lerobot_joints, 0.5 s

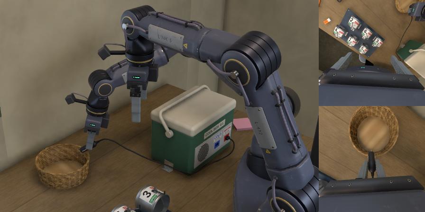R joints 21 58 36 70 -60 59 25, 637 -226 941, 20 2 -98, 7 -100 0, 20. L joints -39 32 -2 71 -15 90 39, 446 -1 1219, 0 0 -100, 0 -100 0, 110. Torso joints 587. Base. Camera 301 1089 1828, 8 -87 -48, -99 -10 2
{"right_j1.pos": 21.0, "right_j2.pos": 58.3, "right_j3.pos": 36.4, "right_j4.pos": 70.4, "right_j5.pos": -60.3, "right_j6.pos": 59.1, "right_j7.pos": 24.7, "right_grip.pos": 18, "left_j1.pos": -38.7, "left_j2.pos": 31.9, "left_j3.pos": -2.0, "left_j4.pos": 70.9, "left_j5.pos": -14.9, "left_j6.pos": 89.6, "left_j7.pos": 38.7, "left_grip.pos": 100, "t1.pos": 586.6, "forward.pos": 0.0, "left.pos": 0.0, "turn_left.pos": 0.0}

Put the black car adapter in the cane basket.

{"right_j1.pos": 18.5, "right_j2.pos": 67.2, "right_j3.pos": 37.6, "right_j4.pos": 52.5, "right_j5.pos": -60.5, "right_j6.pos": 63.7, "right_j7.pos": 15.7, "right_grip.pos": 1, "left_j1.pos": -38.8, "left_j2.pos": 31.8, "left_j3.pos": -2.0, "left_j4.pos": 70.9, "left_j5.pos": -14.9, "left_j6.pos": 89.6, "left_j7.pos": 38.7, "left_grip.pos": 100, "t1.pos": 586.7, "forward.pos": 0.1, "left.pos": 0.0, "turn_left.pos": 0.0}
